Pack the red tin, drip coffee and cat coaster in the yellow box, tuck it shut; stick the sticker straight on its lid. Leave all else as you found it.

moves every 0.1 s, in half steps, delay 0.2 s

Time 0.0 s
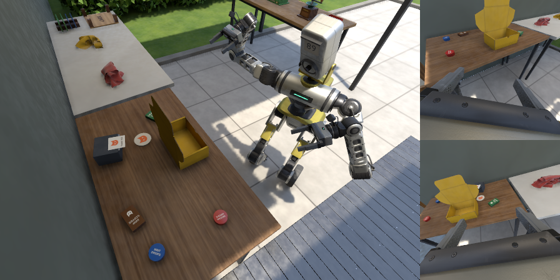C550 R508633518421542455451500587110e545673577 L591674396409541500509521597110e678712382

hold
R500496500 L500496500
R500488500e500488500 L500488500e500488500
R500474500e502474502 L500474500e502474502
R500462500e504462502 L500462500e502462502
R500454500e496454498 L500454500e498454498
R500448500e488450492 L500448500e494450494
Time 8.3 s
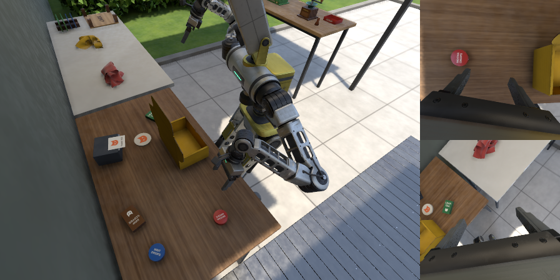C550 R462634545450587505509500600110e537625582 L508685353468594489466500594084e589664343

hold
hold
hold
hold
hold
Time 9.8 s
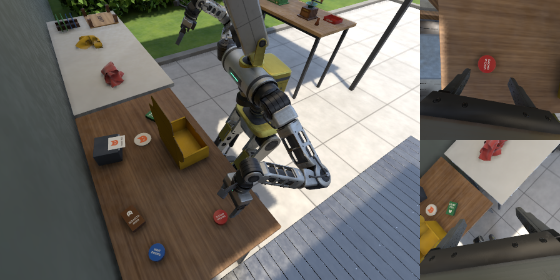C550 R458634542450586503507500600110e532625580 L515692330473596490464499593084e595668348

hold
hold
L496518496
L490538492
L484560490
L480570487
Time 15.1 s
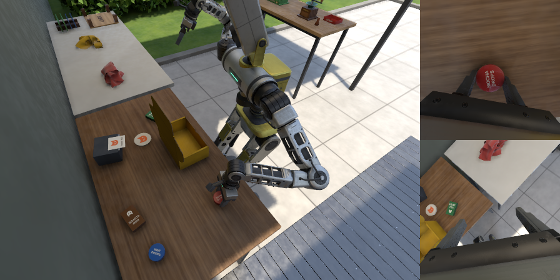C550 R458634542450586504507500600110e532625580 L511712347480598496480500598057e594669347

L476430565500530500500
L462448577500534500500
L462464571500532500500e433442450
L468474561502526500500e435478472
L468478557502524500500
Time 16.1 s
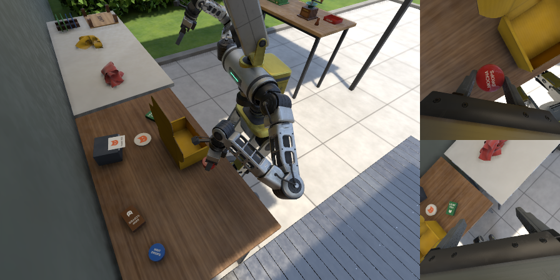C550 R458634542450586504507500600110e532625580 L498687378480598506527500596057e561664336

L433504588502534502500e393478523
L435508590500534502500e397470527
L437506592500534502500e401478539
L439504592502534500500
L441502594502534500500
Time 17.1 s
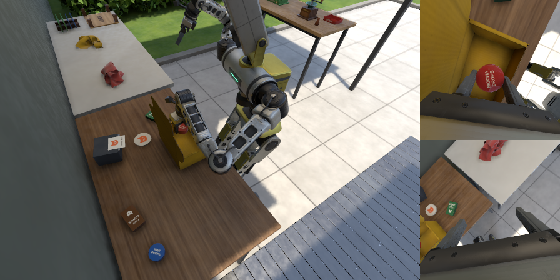C550 R458634542450586504507500600110e532625580 L466687426488598516579500561057e507658359

hold
hold
L500500500
hold
L498516500
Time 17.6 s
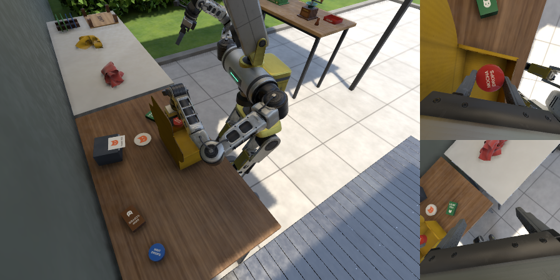C550 R458634542450586504507500600110e532625580 L461687434489598518586500552057e501657366

L496538498
L492566496
L490584496
L492580498
L494564498500500502500
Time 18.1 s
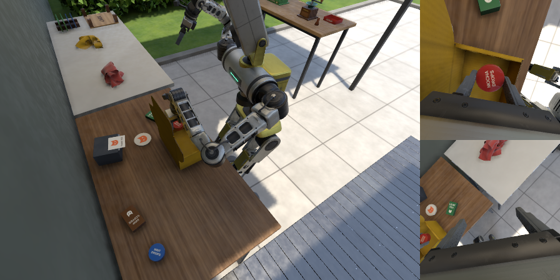C550 R458634542450586503507500600110e532625580 L460695434489598518585500552057e503661365

L496548498
L498540498500500500512
L498524498
hold
hold
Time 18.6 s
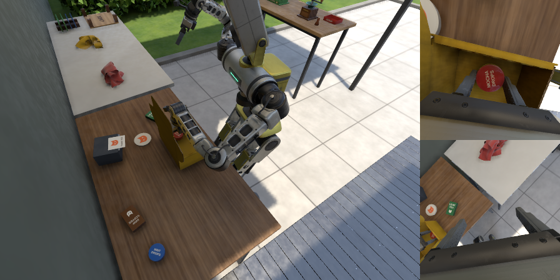C550 R458634542450586503507500600110e532625580 L459711433489598518586500552069e507667366

L500500500
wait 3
L502476502
L504450502
L508422502
L514406498500498500540e484468496
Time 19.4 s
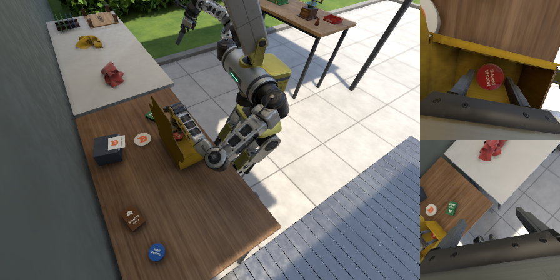C550 R458634542450586504507500600110e532625580 L459709434489598518586500552069e507667366

L527404481500494500540
L541414461500492500538
L554432442500488502500e530456437
L562448430500486502500e546456425
L564456424500484500500e558464426
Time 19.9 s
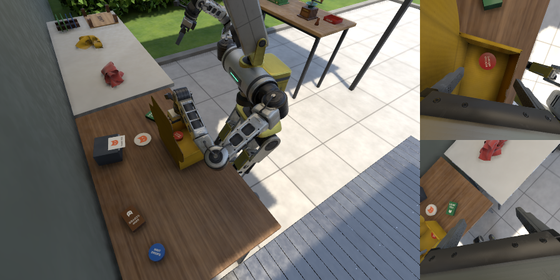C550 R458634542450586503507500600110e532625580 L466686428487598518583501556110e505659361

L564460424500484500500e570456424
L560464418500482502500e582456428
L557470412500478502500
L549482405500472502500
L539494401500468502500
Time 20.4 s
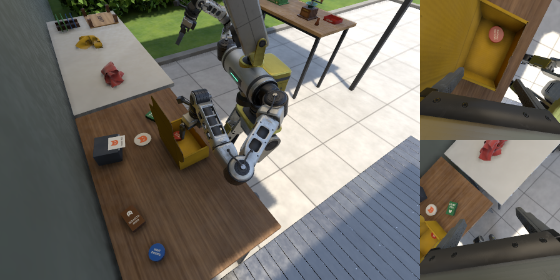C550 R458634542450586503507500600110e532625580 L482675407482597515573503568110e522647341

L527506401502466504500
L517516402502464504500
L509524408500462504500
L500530412500462504500
L494536416500462504500
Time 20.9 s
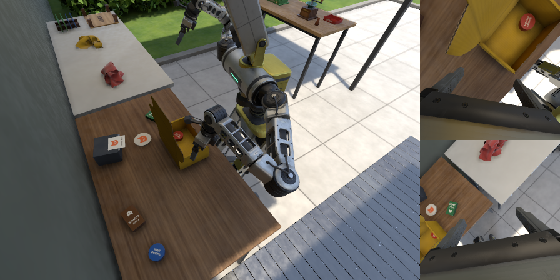C550 R458634542450586503507500600110e531625580 L490676381475596510549504587110e552643330

L488538418500462506500
L482536423500464506500
L476532427500464504500
L468530431500462504500
L460528437500462506500
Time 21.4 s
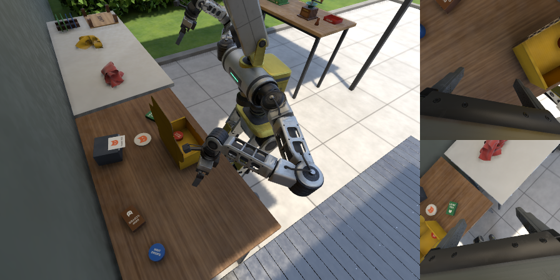C550 R458634542450586503507500600110e531625580 L487685360469595500516505599110e569640329

L452524443500464506500
L442518446500464506500
L431514450500462506500e442522502
L421510456500462506500
L411504463500464504500
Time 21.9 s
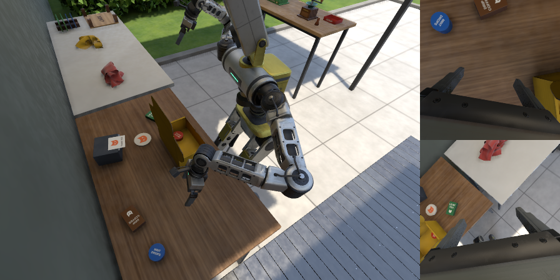C550 R458634542450586503507500600110e531625580 L474691344466594490482504598110e563644330

L403500471500464504500
L397498475500464506500
L395496477500464506500
L395496477500464506500
L397496479500466506500
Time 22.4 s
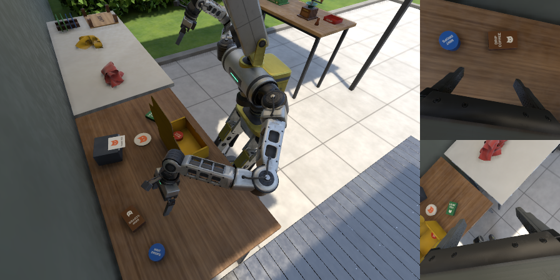C550 R458634542450586504507500600110e531625580 L449692335468592479450502586110e540651334

L416496484498474504500
L440496488498480504500
L468496493
hold
hold
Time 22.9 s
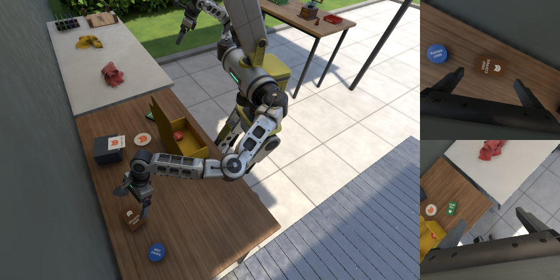C550 R458634542450586504507500600110e531625580 L428692330471591471430500571110e517650346

hold
L496518496
L490538490
L486560486
L482570483
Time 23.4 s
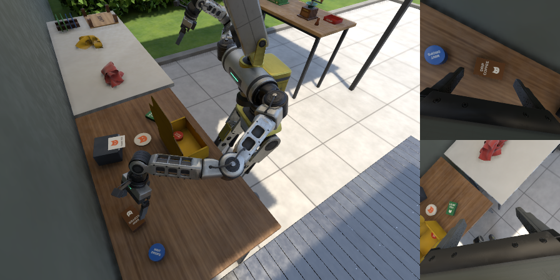C550 R458634542450586503507500600110e531625580 L427695329471591471430500571110e515651347

L484564488
L488550490
L492540492
L494532494
L496518498
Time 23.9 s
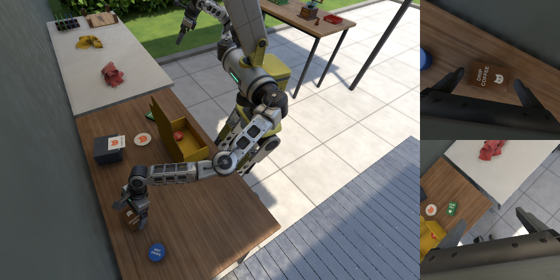C550 R458634542450586503507500600110e531625580 L423711326471591471430500571110e510655353

hold
hold
hold
L500500498500500500479
hold
hold
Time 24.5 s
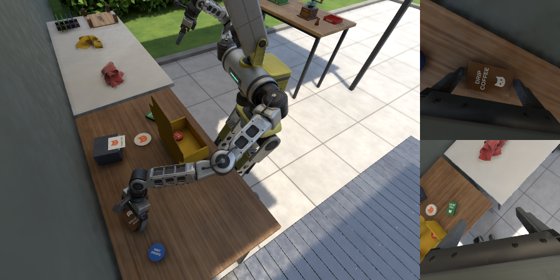C550 R458634542450586503507500600110e531625580 L423713326471591471430500571110e509656354

hold
L500490502
L504478504
L508460508
L512446512
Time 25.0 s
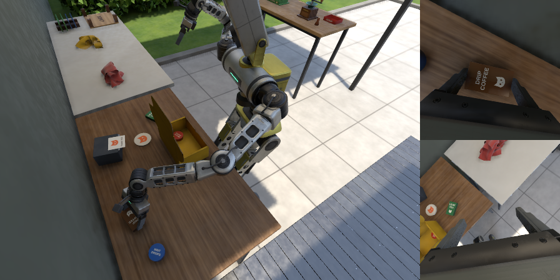C550 R458634542450586503507500600110e531625580 L423711326471591471430500571094e510655353

L512444510
L510458508
L506474506
hold
hold
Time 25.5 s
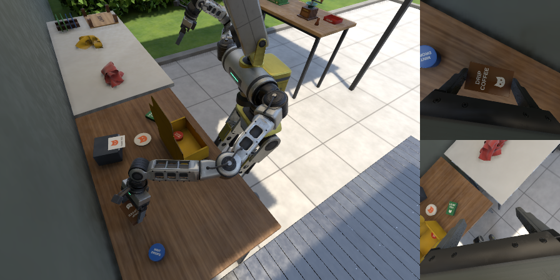C550 R458634542450586503507500600110e531625580 L425700328471591471430500571094e513652349

hold
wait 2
B499500503
B499500509
B499500517
B499500524
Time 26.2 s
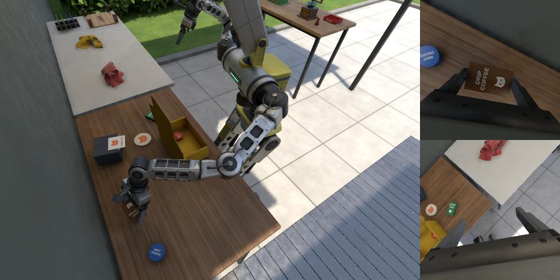C550 R457634542450586503506500600110e531625580 L426699328471591471429500571094e514652349

L502500498 B499500531
R500500498 B499500537
B499500543
B499500549
L500500498500498500500 B498500555
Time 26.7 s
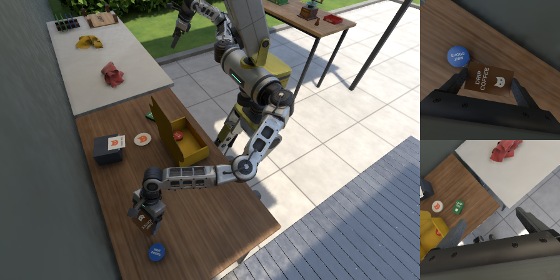C550 R449634531450586498495500600110e520625578 L442699315474591468422500563094e526652345

B498500560
R500500500 L502498500 B498500564
B498500569
B497500573
B497500577
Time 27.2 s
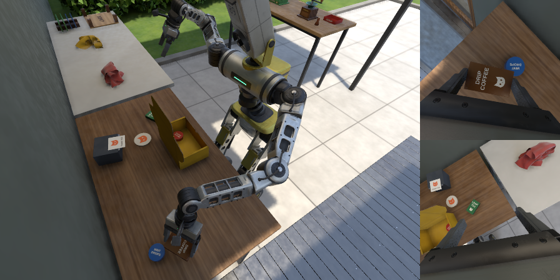C550 R437634507452587487474500596110e497625569 L477699295482591463410500544094e550652343

B497500580
R500500498 B497499582
B497499584
B497500585
L502500500 B498500586
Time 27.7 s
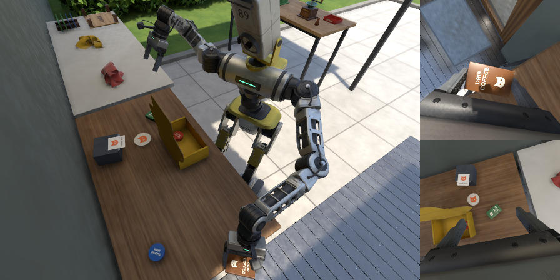C550 R429634472457587473447500585110e469625549 L530699281493591459401500516094e585652348

R500498500 B498500586
B497500585
B497500584
B497500583
B497499581
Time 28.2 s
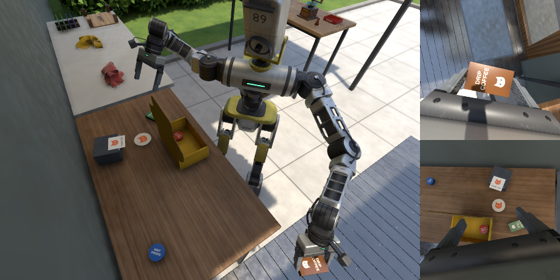C550 R433634434468587461423500564110e446625519 L588699283507591459401500484094e620652365

B497499578
B498500575
B498500571
L500500498 B498500567
B498500562
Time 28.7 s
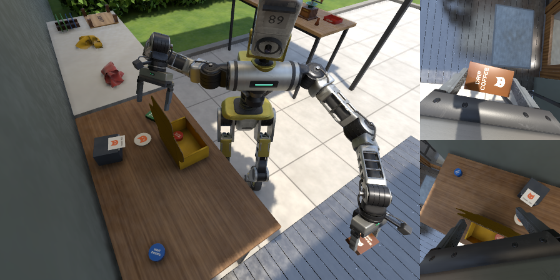C550 R446634401481587454408500539110e435625486 L639699302518591463410500456094e646652389

B498500557
B498500552
R498500502 L498500500 B498500546
B499500539
L498500498 B499500533
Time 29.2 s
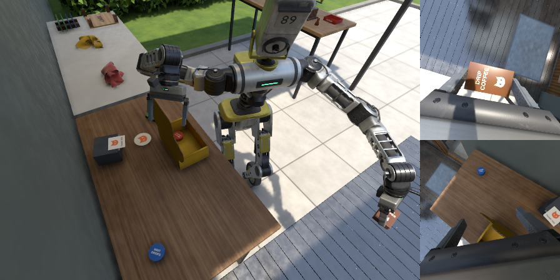C550 R463634380491587451402500518110e433625459 L672699325526591468422500438094e660652413

B499500527
B499500520
R500500502 L498498500 B500500513
hold
L498500498 B496500498
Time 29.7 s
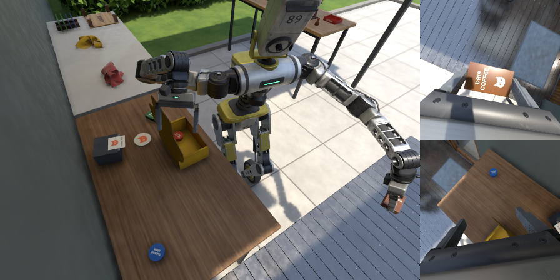C550 R471634371496586450400500508110e434625446 L685699338529591471429500430094e665652425

R498500500 B486500491
B474500484
B463501477
R498500504 B454501471
L500498500500502500500 B446502466
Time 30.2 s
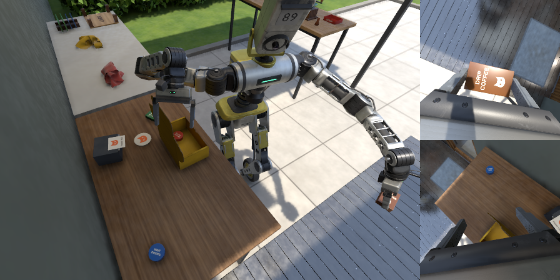C550 R466634380495587450401500510110e432625453 L679699341528591470427500432094e662652429

L498498500 B439502462
B435502459
R500498502 B433502457
B433503457
B436503459
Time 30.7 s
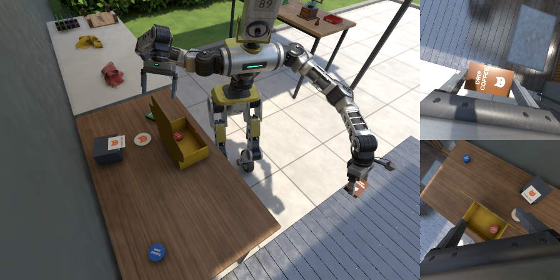C550 R446634423488586451403500524110e423625497 L651699355523591466418500443094e648652443

B440503462
B446502465
B453501470
B463501476
B473501483
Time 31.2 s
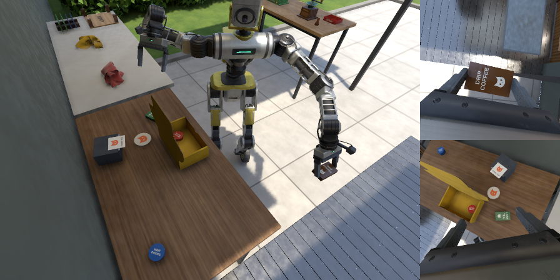C550 R432634471481586453407500537110e419625549 L625699373518591463410500456094e634652461

R502500496 L504502500 B485500490
B495500494
R500502496 B503500487
B508500471
L496500498 B512499454
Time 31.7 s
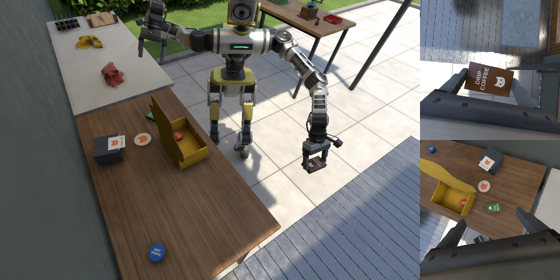C550 R429634486479586454409500542110e420625568 L617699379516591462408500460094e630652469

R498502502 L494500498 B515499441
R498500502 L496500498 B516499434
B516499433
L500498500 B515499437
B513499446
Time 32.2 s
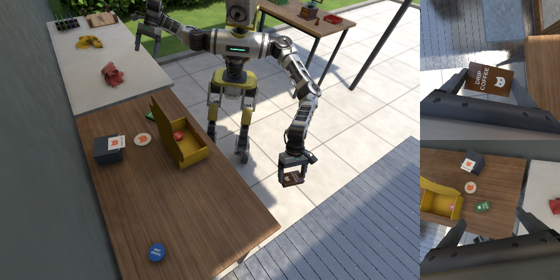C550 R419634501470586459419500559110e426625582 L582699360509591460402500479094e614652448

B509499460
L504500502 B505500477
R502500500
R502500498 L506500500
hold
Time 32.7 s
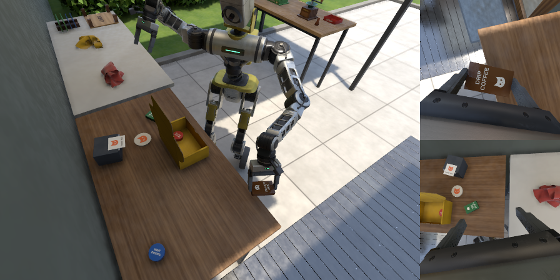C550 R413634515465586464429500570110e433625596 L553699351503591459400500494094e596652430

hold
hold
hold
L482494513500506500500
L459490529500512500500
L439484544500518500500
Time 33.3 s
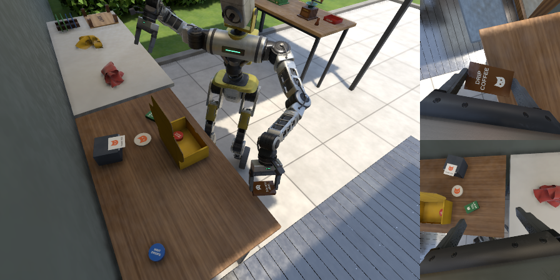C550 R414634515465586464429500570110e433625595 L555699351503591459400500493094e597652431

L422480556500524500500
L412476562500528500500
L410478563502528500500
L412476564502526500500
L412478564500526500500
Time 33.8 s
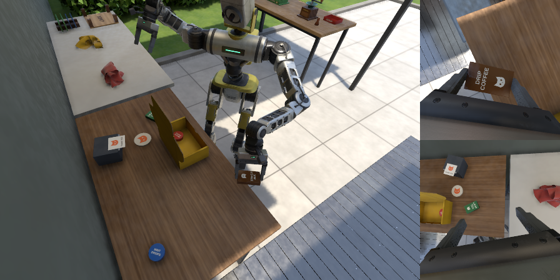C550 R414634515465586464429500570110e433625595 L538695363495591459401500512094e596652431

L412478564500528500500
L412478564500528500500
L412478562500526500500
L412480562502526500500
L410486563502528500500
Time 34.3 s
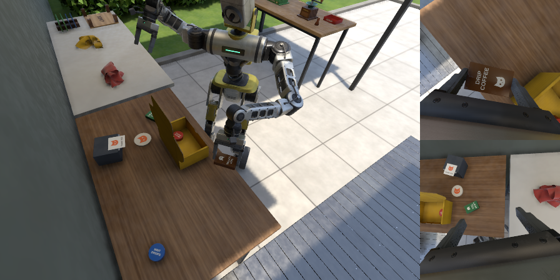C550 R414634515465586464429500570110e433625595 L514689380486591462407500536094e587652430

L408490561500528502500
L408494559500526502500
L408498559500524500500
L408504557500524500500
L410508553500524500500
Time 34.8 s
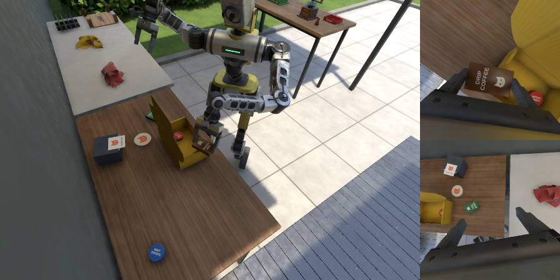C550 R414634515465586464429500570110e433625595 L490685396476591467418500558094e572650431

L427508544500520500500
L449506531500514502500
L474502515
L492502506500502500500
L500500500
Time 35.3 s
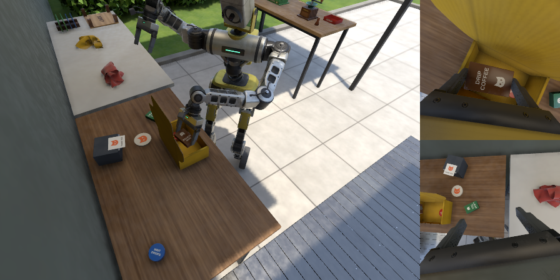C550 R414634515465586464429500570110e433625595 L470687409471591472431500572094e556649436

hold
hold
hold
L498520500
L496546498
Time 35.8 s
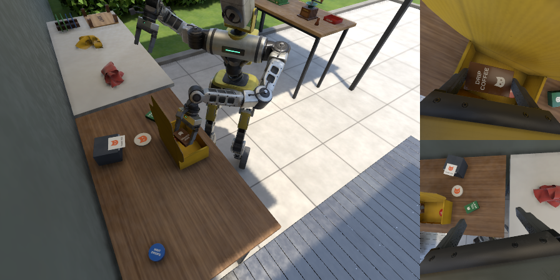C550 R414634515465586464429500570110e433625595 L469687410471591472431500573094e555649436

L494572498
L494584498
L494576498
L496560498
L496546498
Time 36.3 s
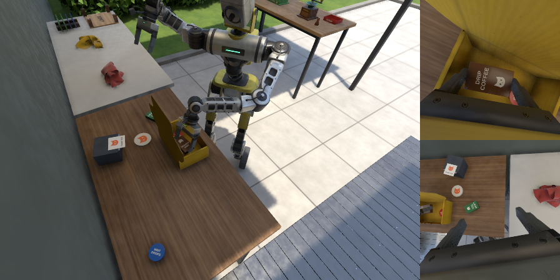C550 R414634515465586464429500570110e433625595 L467704409471591472431500573094e554656439

L496538498500500500512
L498522498
hold
hold
hold
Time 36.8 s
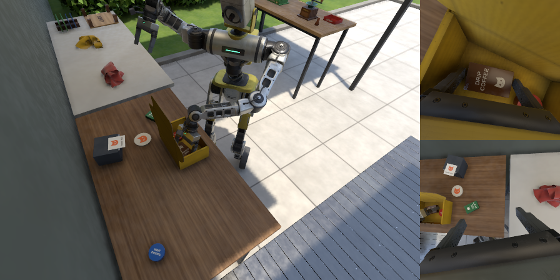C550 R414634515465586464429500570110e433625595 L467712409471591472431500573106e553659441

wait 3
R492512484502492500489 L502478502
R483528464502484500500 L504452504
R474544443504474500500 L508424504
R468554433504468500500 L514410508e519474483
R466560425504464498500 L529408519
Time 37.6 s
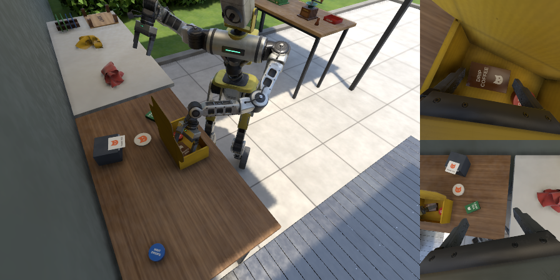C550 R411638510468587463424499564099e432625594 L467706409471591472431500573106e554657440

R464560423504464500500 L547418531
R464560423504464500500 L563434544502502500500
R464560423506464500500 L575452552
R464560423504464500500 L585464548502502498500
R466560423504464500500 L591470539502502496500
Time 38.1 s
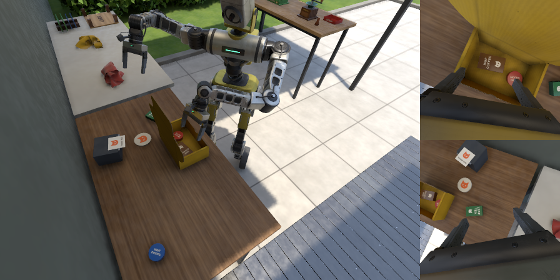C550 R402654490482589458407498536099e422625583 L479684417470591472432500573106e564652434

R472558425504464500500 L596480517504502496500
R480558423504462500500 L598494493504502496500
R488556422504462500500 L595508467504502496500
R496554422504464500500 L588516446504502496500
R508554422506464500500 L582520436504502496500
